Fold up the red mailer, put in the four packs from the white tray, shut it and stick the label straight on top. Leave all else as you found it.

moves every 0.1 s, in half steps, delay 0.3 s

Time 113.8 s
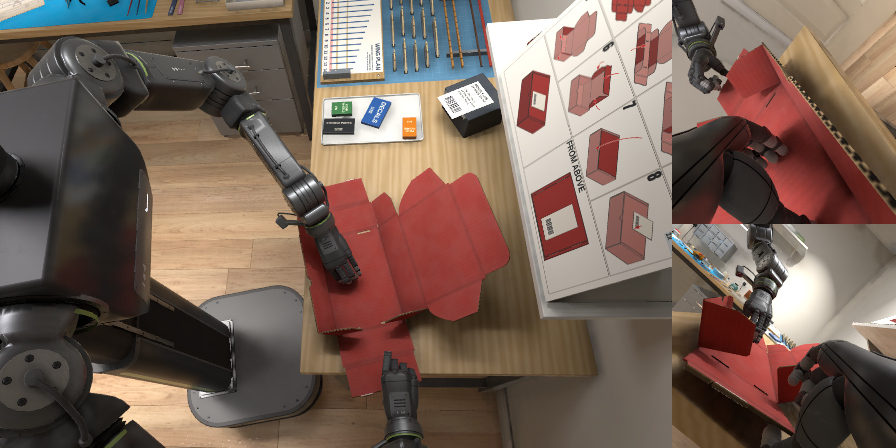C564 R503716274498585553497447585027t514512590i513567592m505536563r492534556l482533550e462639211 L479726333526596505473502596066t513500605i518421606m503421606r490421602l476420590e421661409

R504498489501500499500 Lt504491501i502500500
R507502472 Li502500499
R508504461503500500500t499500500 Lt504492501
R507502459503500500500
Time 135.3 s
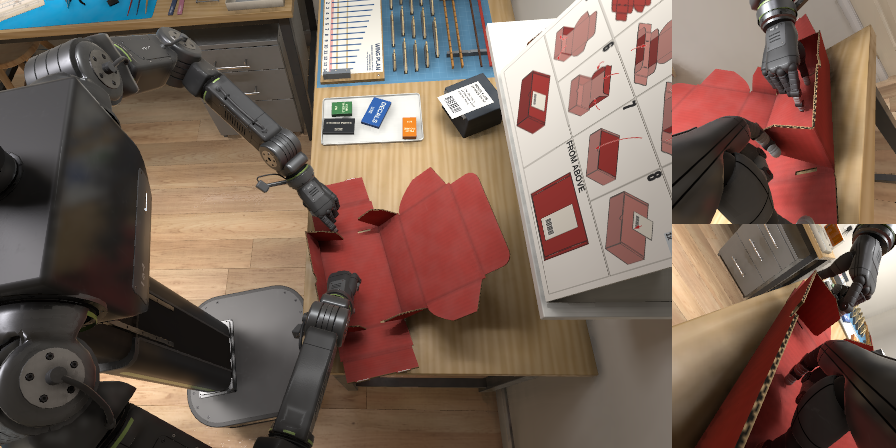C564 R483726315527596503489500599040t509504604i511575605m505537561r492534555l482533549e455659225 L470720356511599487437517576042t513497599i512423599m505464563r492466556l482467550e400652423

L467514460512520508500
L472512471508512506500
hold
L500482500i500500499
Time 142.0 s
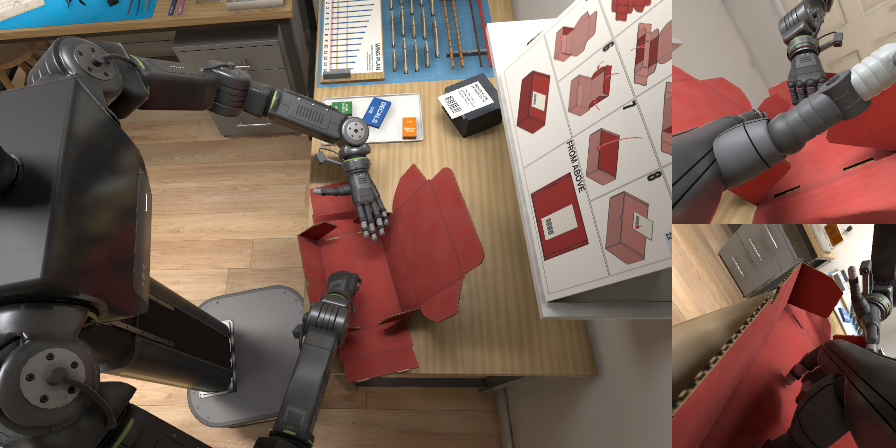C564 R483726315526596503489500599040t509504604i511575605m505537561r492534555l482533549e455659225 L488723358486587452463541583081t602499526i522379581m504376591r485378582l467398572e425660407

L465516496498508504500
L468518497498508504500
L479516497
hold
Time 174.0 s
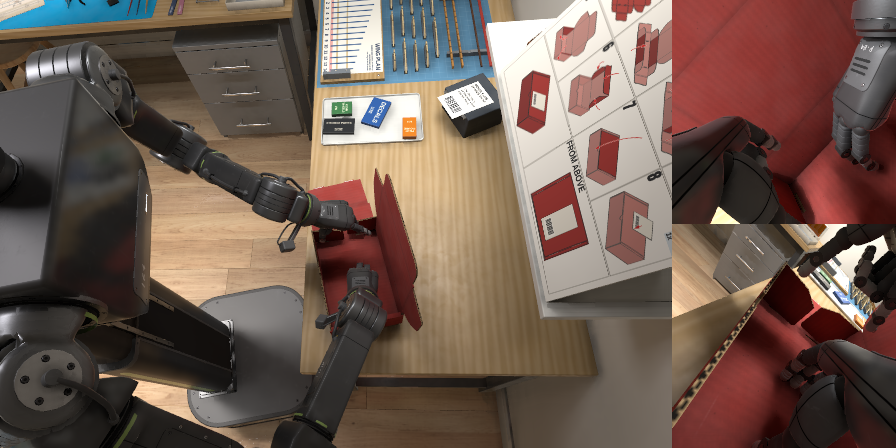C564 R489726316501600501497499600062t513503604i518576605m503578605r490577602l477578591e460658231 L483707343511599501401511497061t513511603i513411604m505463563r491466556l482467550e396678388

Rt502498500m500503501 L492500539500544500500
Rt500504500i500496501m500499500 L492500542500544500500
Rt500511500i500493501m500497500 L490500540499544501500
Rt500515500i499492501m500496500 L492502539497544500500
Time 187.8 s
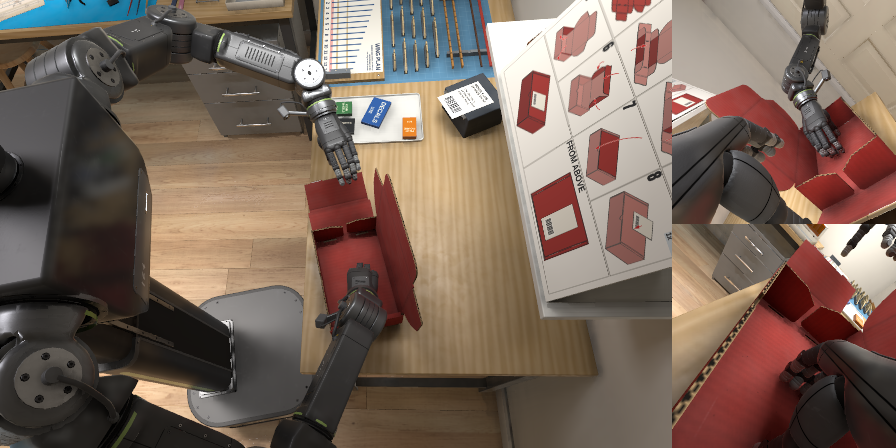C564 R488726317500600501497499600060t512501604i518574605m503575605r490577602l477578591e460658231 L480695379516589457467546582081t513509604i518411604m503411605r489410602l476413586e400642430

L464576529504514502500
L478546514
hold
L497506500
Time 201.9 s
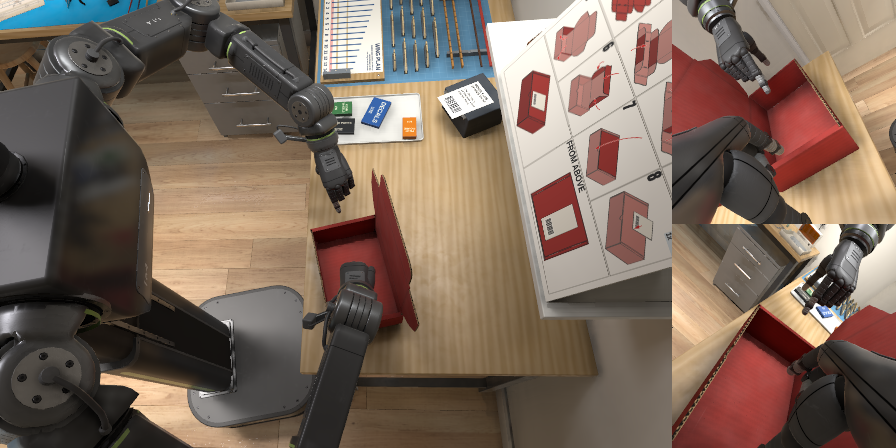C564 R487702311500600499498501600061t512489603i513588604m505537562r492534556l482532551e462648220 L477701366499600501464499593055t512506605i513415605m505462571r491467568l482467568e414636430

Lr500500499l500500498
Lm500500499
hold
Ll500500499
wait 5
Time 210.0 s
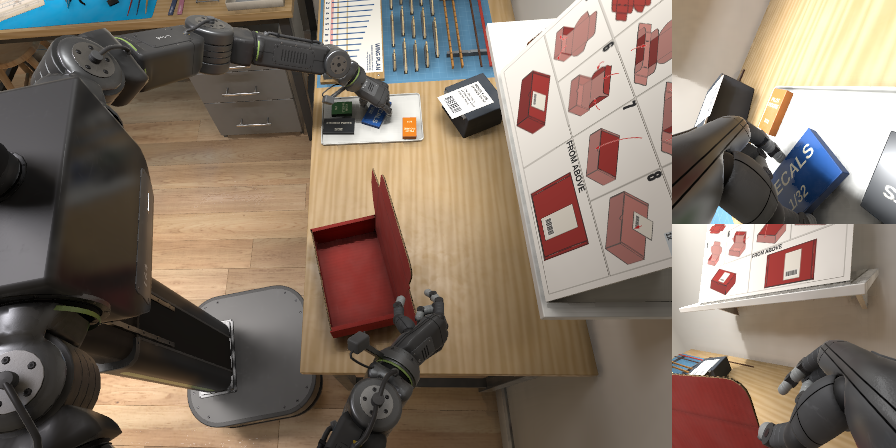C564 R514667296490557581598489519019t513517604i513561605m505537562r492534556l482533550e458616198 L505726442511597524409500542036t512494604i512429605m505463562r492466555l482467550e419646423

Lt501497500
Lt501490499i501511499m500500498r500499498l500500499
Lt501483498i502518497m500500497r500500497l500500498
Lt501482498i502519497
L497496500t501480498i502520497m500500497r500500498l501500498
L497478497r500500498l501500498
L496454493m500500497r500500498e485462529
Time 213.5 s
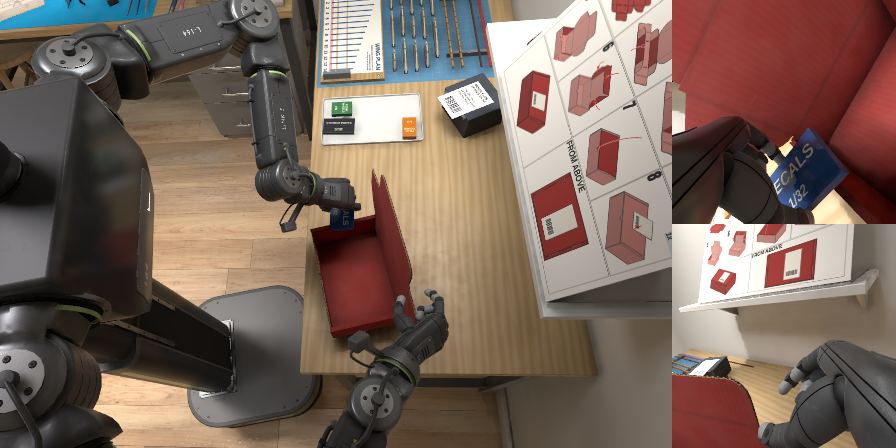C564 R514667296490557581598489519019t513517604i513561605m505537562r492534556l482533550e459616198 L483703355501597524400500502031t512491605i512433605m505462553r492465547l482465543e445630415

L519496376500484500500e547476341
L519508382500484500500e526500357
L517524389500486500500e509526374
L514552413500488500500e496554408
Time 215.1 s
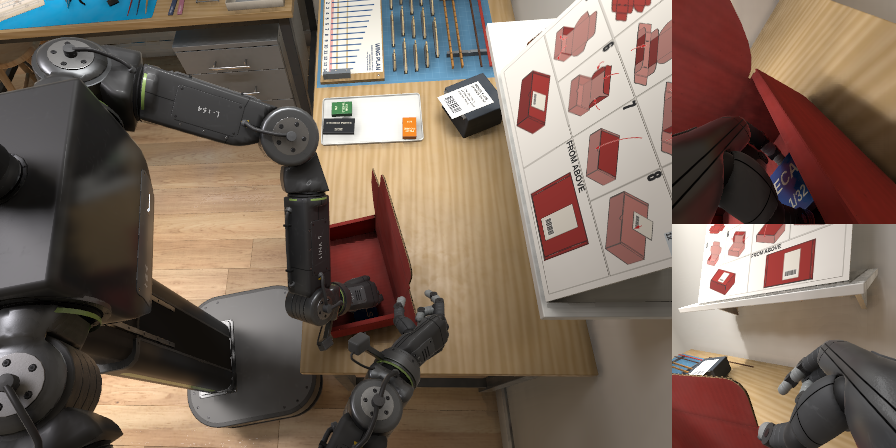C564 R514667296490557581598489519019t513517604i513561605m505537562r492534556l482533550e459616198 L491726312495597525402500481031t512491605i512433605m505462553r492465547l482465543e464638357

L497498505
hold
hold
hold
L499500501t500484498i502516498r500499500
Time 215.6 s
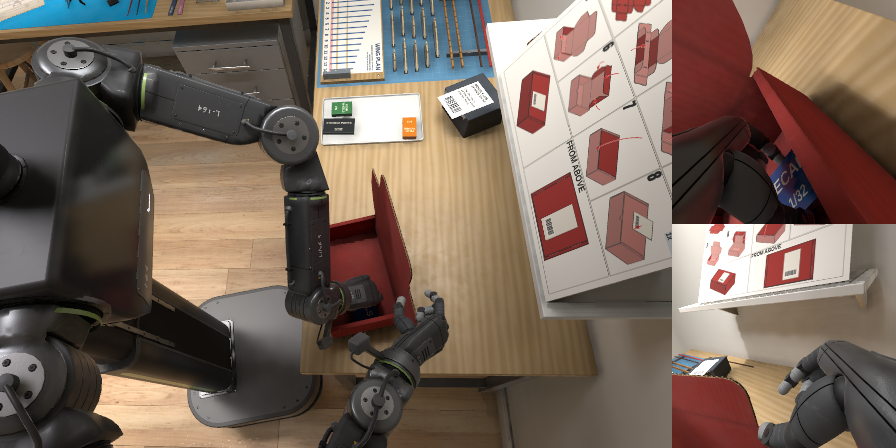C564 R514667296490557581598489519019t513517604i513561605m505537562r492534556l482533550e459616198 L491726312495597525402500481031t512491605i512433605m505462553r492465547l482465543e464638358

Lt500494500i501506500
Lt500501500i500499500r500501500
Lt500501500i500499500r500501500
Lt500501500i500498500
Lt500502500i500498500
Lt500505500i500495500m500500501r500500501l500500501
Lt500508500i500491500m500501504l500501503
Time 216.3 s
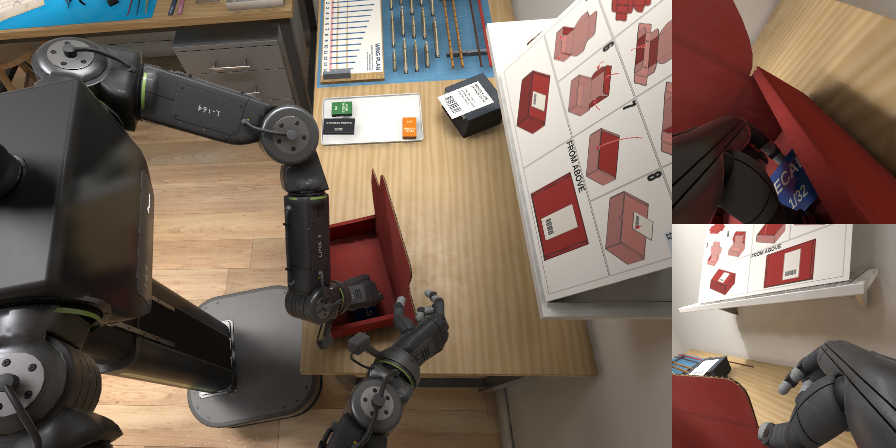C564 R514667296490557581598489519019t513517604i513561605m505537562r492534556l482533550e459616198 L491726312495597525402500481035t512494605i512430605m505462553r492465547l482465543e464638358

Lt501505500i501493500m500500505r500501505
Lm500500505r500501504l501502504
L497494503501498499500m500500505l500500503
L498458507m500501504r500500502e517458501
L496416514499496499500l500500501e535406501
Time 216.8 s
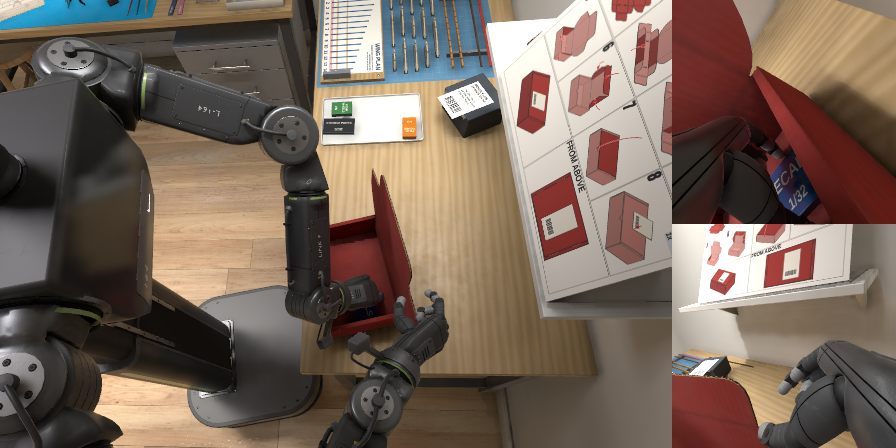C564 R514667296490557581598489519019t513517604i513561605m505537562r492534556l482533550e459616198 L491726312495597525402500481045t512500605i512422605m505463557r492466550l482466545e464638358

L493388528499492499500r500500502l500500501e541372507
L489386542499488499500m500500501e533366513
L486412571499482499500r500500502l500500501e520386535
L480444598499474499500l501501501e509420553
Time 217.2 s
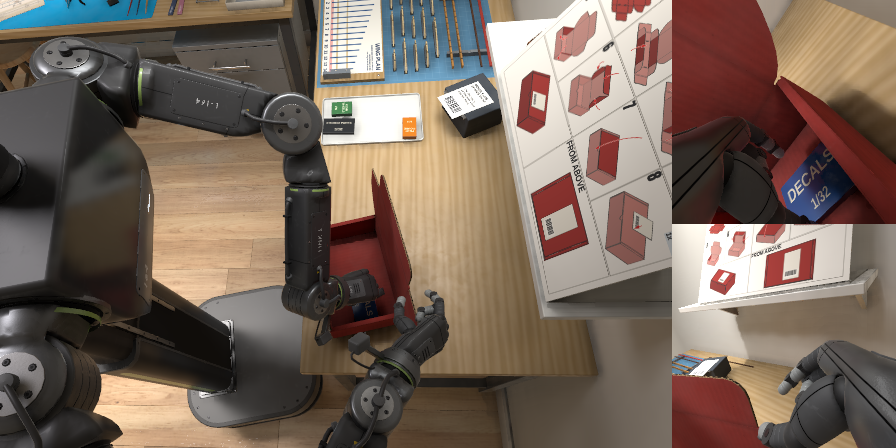C564 R515667296490557581598489519019t513517604i513561605m505537562r492534556l482533550e459616198 L491717314496597524402501479045t513500605i513421605m505464562r492466553l482466548e467631358

L475472620497468497500l501501501e501446571
L474490627496466496500e495468579
L473496630496464496500e489480587
L473498630496464496500e483486592
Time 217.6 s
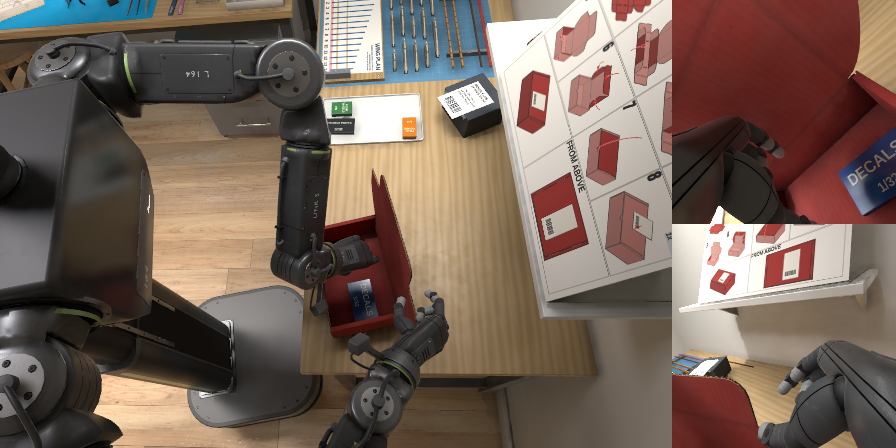C564 R514667296490557581598489519019t513517604i513561605m505537562r492534556l482533550e459616198 L489703326495597522405502468045t513500605i513421605m505464562r492466555l482467549e472611364

L473500630496464496500e477486595
L473500630496466496500e470486596
L472500629496466496500e463488597
L475500629496464496500e457488594
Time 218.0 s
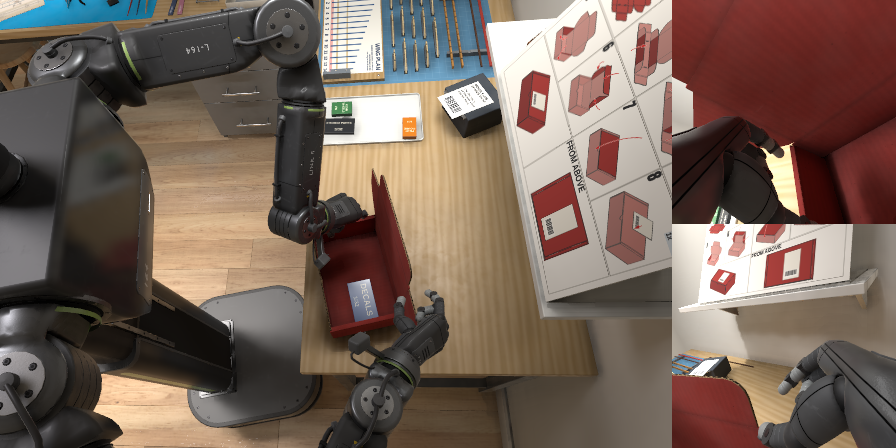C564 R515667296490557581598489519019t513517604i513561605m505537562r492534556l482533550e458616198 L485702349493598518414504448045t513500605i513421605m505464562r492466555l482467550e470606379

L478500629495462494500e447492597
L481502629495462494500e436498602
L486504627495460494500e429506598
L494506626495458494500e425506590
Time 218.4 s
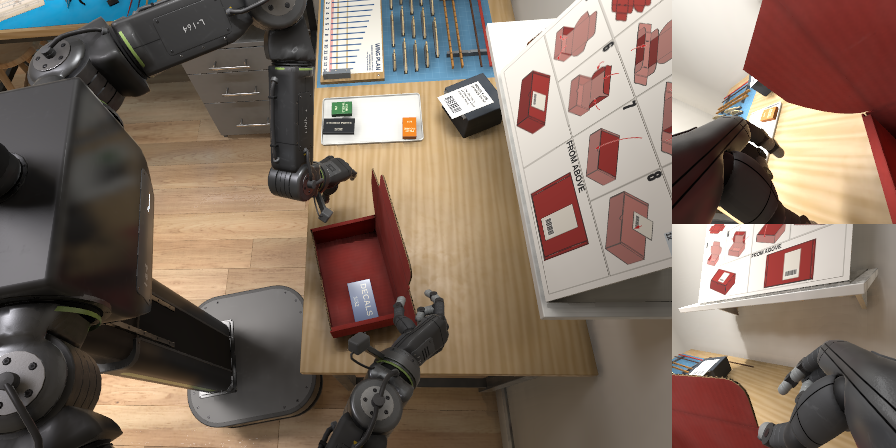C564 R514667296490557581598489519019t513517604i513561605m505537562r492534556l482533550e458616198 L480702372493599513428504431045t513500605i513421605m505464562r492466555l482467550e464604397

L497506623495456494500e423514582
L498508622496456493500e413528577
L498514619496456493500e408542571
L498522616495458491500e417548554
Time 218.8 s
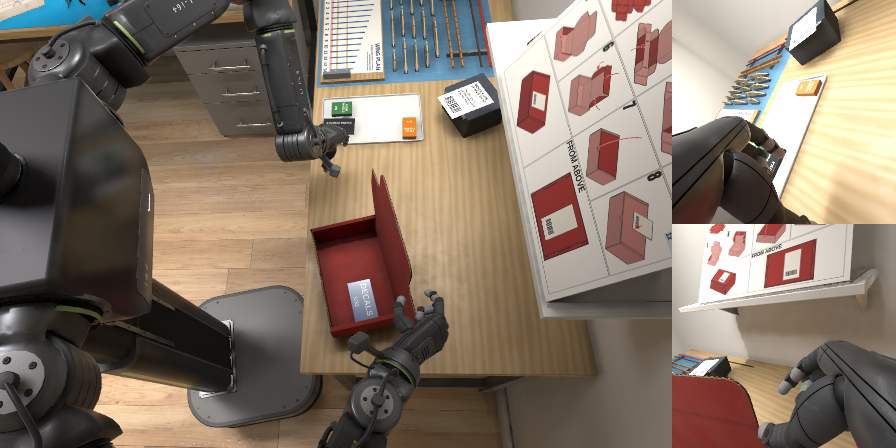C564 R514667296490557581598489519019t513517604i513561605m505537562r492534556l482533550e458616198 L479703395494600507447503415045t513500605i513421605m505464562r492466555l482467550e451604415

L496538607496462493500e435550536
L498554595496466493500e459552517
L498568582498470494500e477556504
L500570572498474494500e490554495
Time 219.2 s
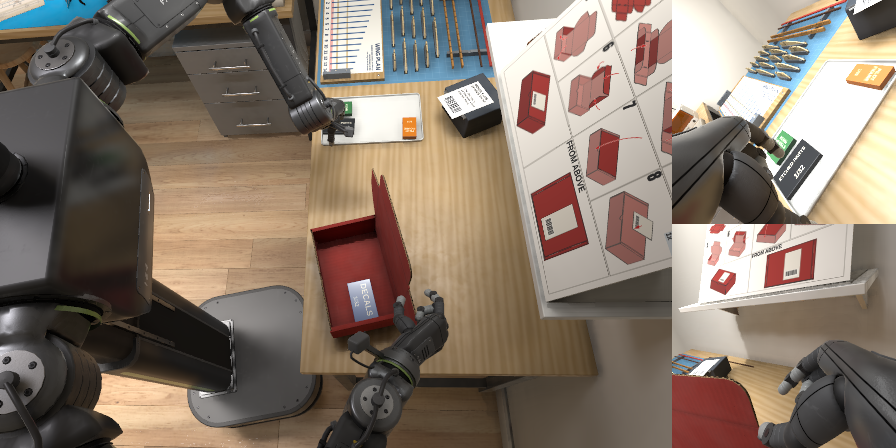C564 R514667296490557581598489519019t513517604i513561605m505537562r492534556l482533550e458616198 L479707416497600503472501404045t513500605i513421605m505464562r492466555l482467550e435610428

L499552547499482496500e499536493
L499526523
hold
hold
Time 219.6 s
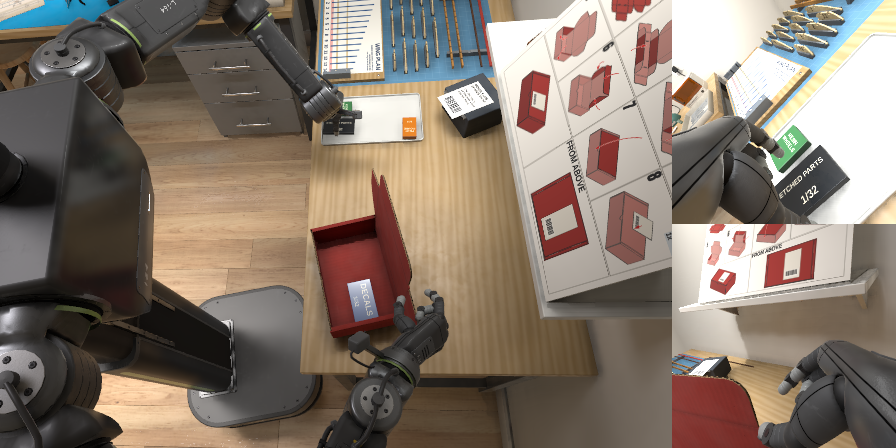C564 R514667296490557581598489519019t513517604i513561605m505537562r492534556l482533550e459616198 L479718431499600500490500400045t513500605i513421605m505464562r492466555l482467550e430619430

hold
hold
hold
L500500494
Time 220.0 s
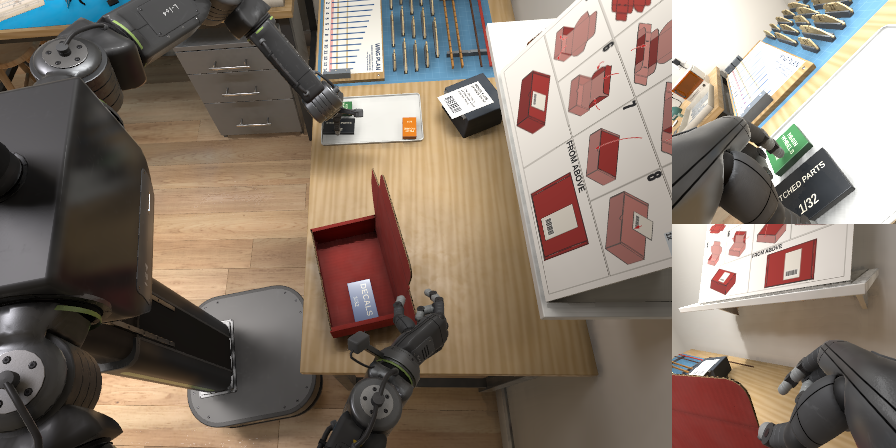C564 R514667296490557581598489519019t513517604i513561605m505537562r492534556l482533550e458616198 L479720432500600500493500400045t513500605i513421605m505464562r492466555l482467550e430621429

hold
hold
hold
hold
L496510501t500497500i500504500
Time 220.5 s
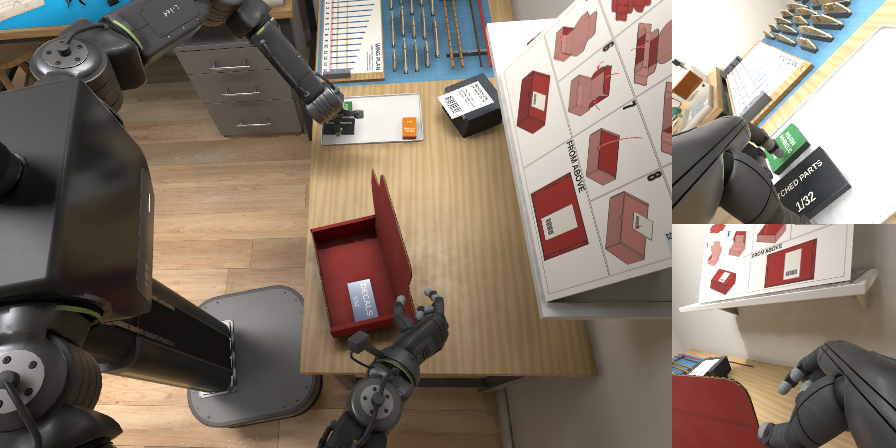C564 R514667296490557581598489519019t513517604i513561605m505537562r492534556l482533550e458616198 L479720432500600500493500400045t513500605i513421605m505464562r492466555l482467550e430621429

L493520501t500496500i500505500
L491528502i500505500e498524494
L491528502t500497500i500505500e493526495
L493520501t500497500i500505500
L496508501t500497500i500505500
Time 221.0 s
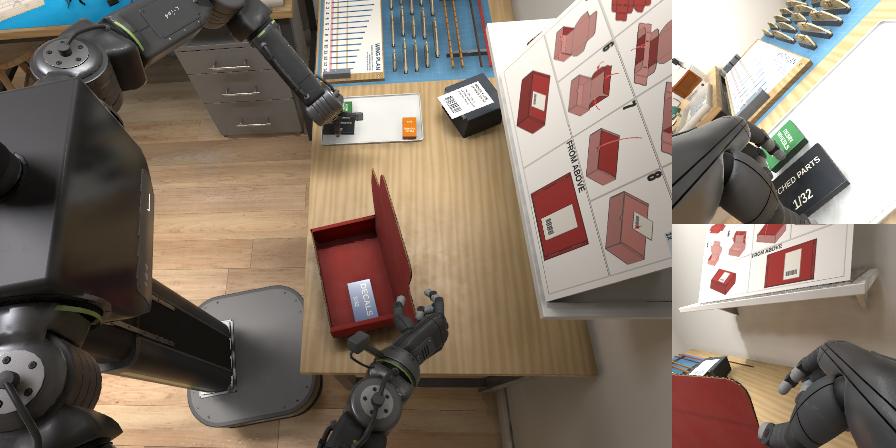C564 R514667296490557581598489519019t513517604i513561605m505537562r492534556l482533550e458616198 L479723432500600500492500400040t513497605i513425605m505464562r492466555l482467550e430622428

Lt500497500i500505500
Lt500497500i500505500
Lt500497500i500505500
Lt500496500i500505500
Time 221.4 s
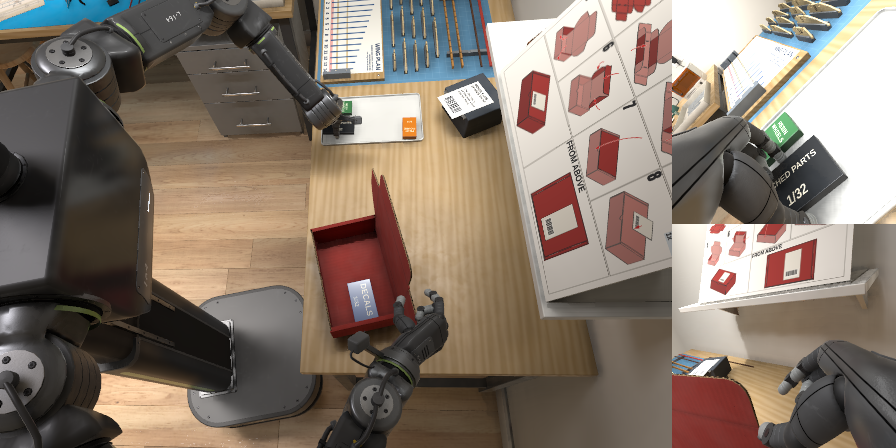C564 R514667296490557581598489519019t513517604i513561605m505537562r492534556l482533550e458616198 L478726432500600500493500400035t513494605i513430605m505464562r492466555l482467550e430626428

Lt500496500i500505500
Lt500498500i500503500
Lt500492500i501510499m500500498r500500499l500500499
Lt501484498i502516497m500500497r500500497l500500498
Lt501482497i502518496
L499498499t501480497i502519496m500500497l501500498
L499478499r500500498l501500498
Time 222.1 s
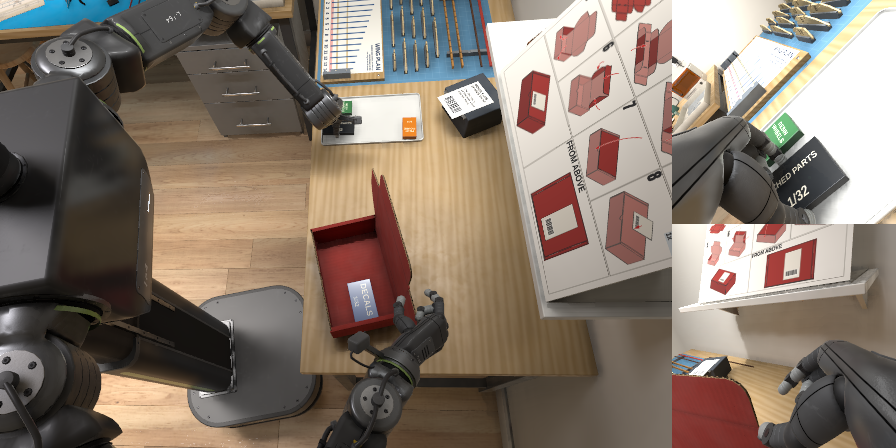C564 R514667296490557581598489519019t513517604i513561605m505537562r492534556l482533550e459616198 L478726432500600500492500400030t513491605i512434605m505464562r492466555l482467550e429626428

L498452491500504500500m500500497r500500498
L498424467500512500500r500500498l500500498
L498412438500522500500
L498414411500532500500m500500498r500500498l500500498e488462513
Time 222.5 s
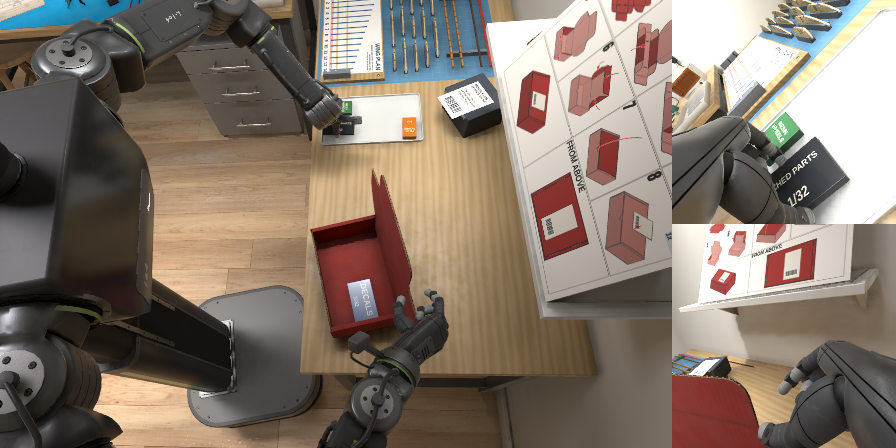C564 R514667296490557581598489519019t513517604i513561605m505537562r492534556l482533550e459616198 L478725432500600500492500400028t513490605i513436605m505463558r492466552l483467547e429625428

L501426395500538500500e504468504
L500448385499542501500e519484494
L499470378499544501500m500499498r500499499l500499499e536494484
L499484372499546501500e557496471
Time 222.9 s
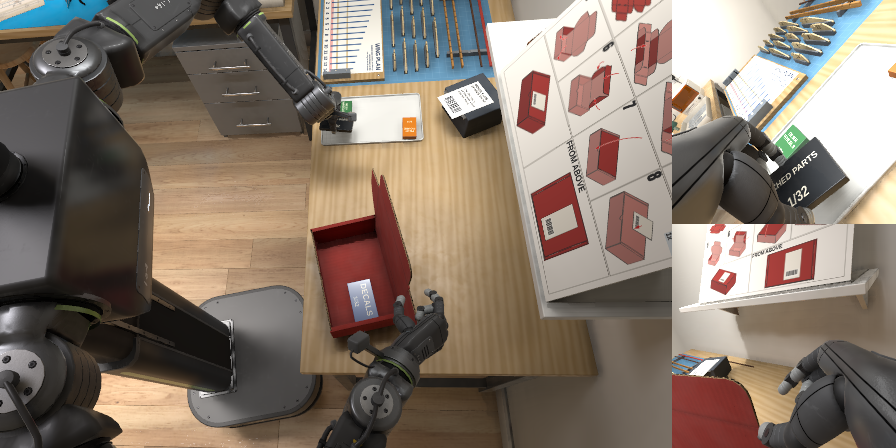C564 R514667296490557581598489519019t513517604i513561605m505537562r492534556l482533550e458616198 L478711423500600500481500402028t513490605i513436605m505463556r492467550l482467545e425619432

L499488372499546499500e576482459
L501490374499546499500e585478449
L503492377500546500500r499499499l500499499e587478442
L507494381499546501500e578492437
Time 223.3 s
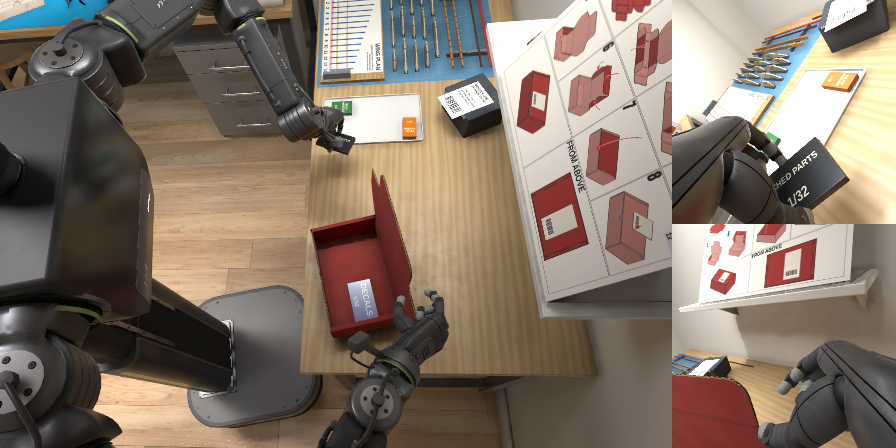C564 R514667296490557581598489519019t513517604i513561605m505537562r492534556l482533550e459616198 L478704402500600500455500410029t513490605i513436605m505463553r492466548l482466544e430616430

L511494386499546501500e568498438
L514496389499546501500e559502440
L515498390500546500500e553508440
L517500392500546500500e551506437
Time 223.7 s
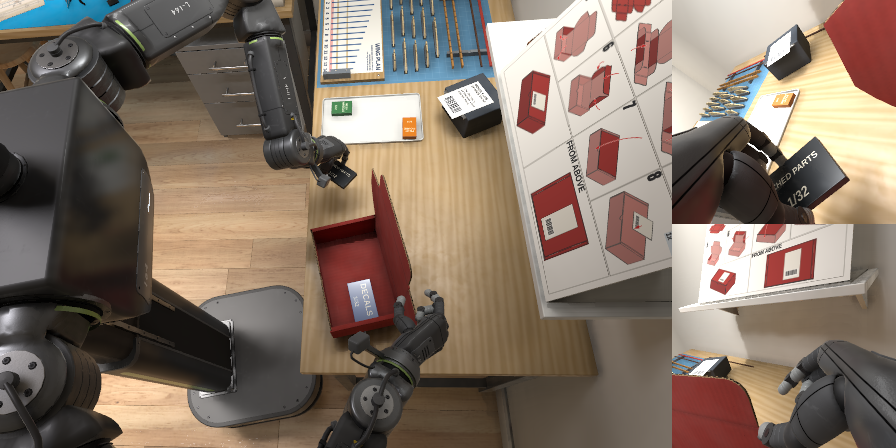C564 R514667296490557581598489519019t513517604i513561605m505537562r492534556l482533550e459616198 L479703380500600500432500427029t513490605i513436605m505462553r491465548l482465543e446613420

L517502392499544499500e547508435
L518508393497544500500e541512435
L516522398497542500500e537518433
L512550420499534499500e527538436
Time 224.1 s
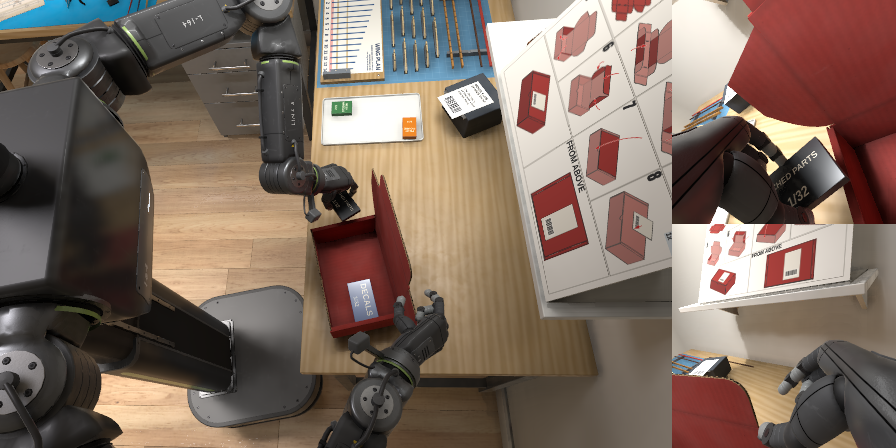C564 R514667296490557581598489519019t513517604i513561605m505537562r492534556l482533550e458616198 L482703360500600501414500449029t513490605i513436605m505462553r491465547l482465543e456614408

L506576444499526499500e515554447
L502592466499516499500e504564456
L501592480499510499500e490574471
L501574492e481570490
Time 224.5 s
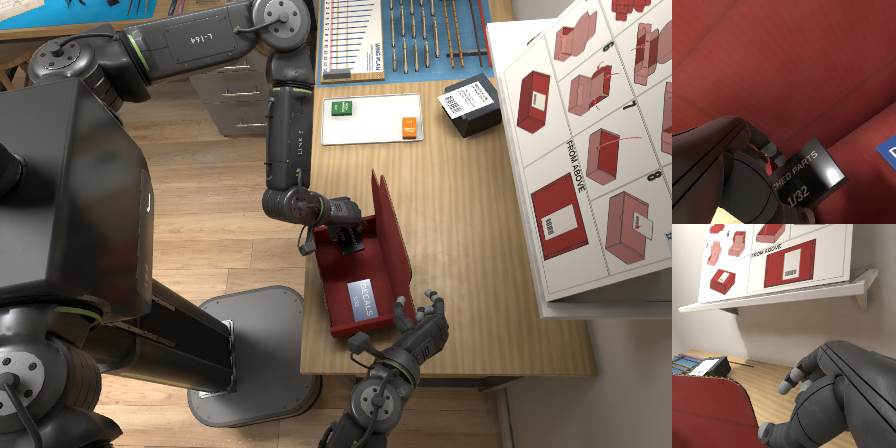C564 R514667296490557581598489519019t513517604i513561605m505537562r492534556l482533550e458616198 L486707342500600500404500472029t513490605i513436605m505462553r491465547l482465543e463618396

L499552499
L498528504
L497512505500500500500
hold
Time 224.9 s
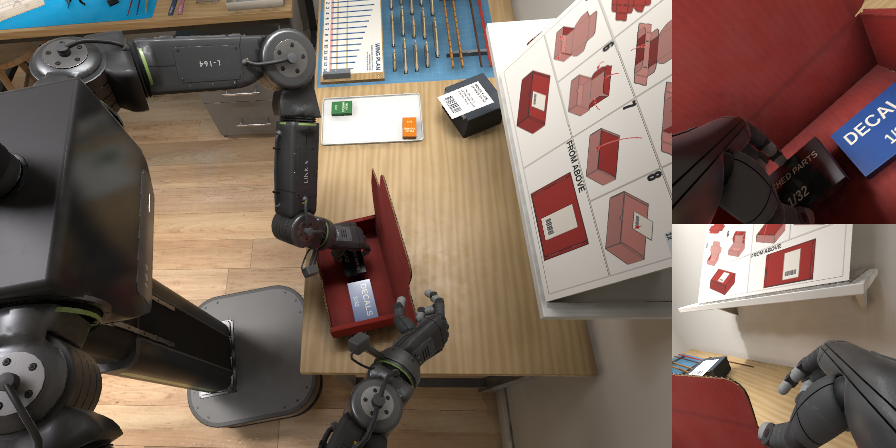C564 R515667296490557581598489519019t513517604i513561605m505537562r492534556l482533550e458616198 L486722336500600500402500480029t513490605i513436605m505462553r491465547l482465543e462630390

hold
hold
hold
hold
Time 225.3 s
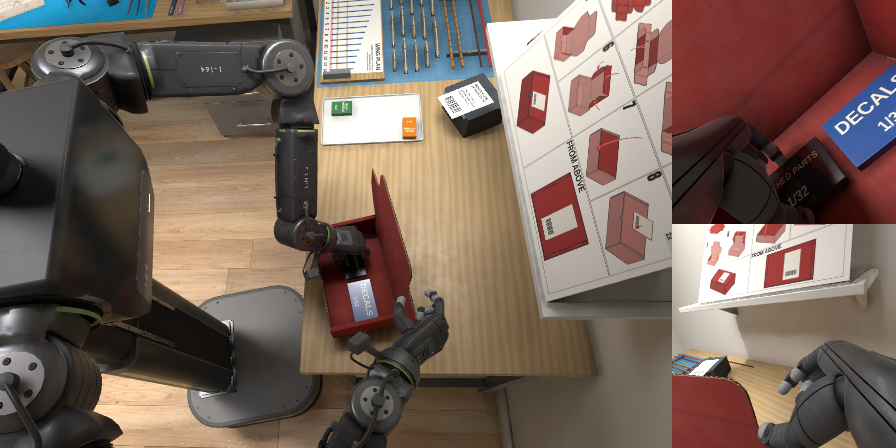C564 R514667296490557581598489519019t513517604i513561605m505537562r492534556l482533550e458616198 L486726336500600500402500480029t513490605i513436605m505462553r491465547l482465543e461634390

L498498504
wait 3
Lt501485498i501514498r500499500
Lt500495500i500505500
Lt500501500i500499500r500501500
Lt500502500r500501500
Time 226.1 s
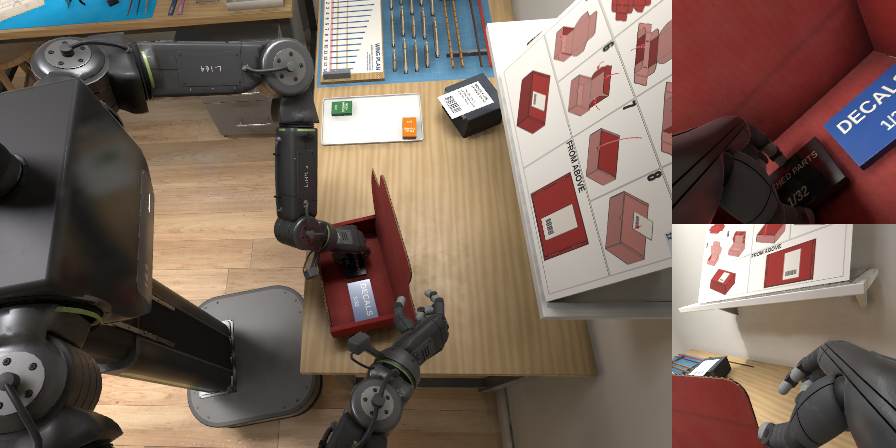C564 R514667296490557581598489519019t513517604i513561605m505537562r492534556l482533550e458616198 L486726337500600500402500480029t513490605i513436605m505462553r491465547l482465543e461633390

Lt500502500i500499500
Lt500502500i500498500
Lt500505500i500493500m500500501r500500501l500500501
Lt500509500i500488500m500501505l500501501
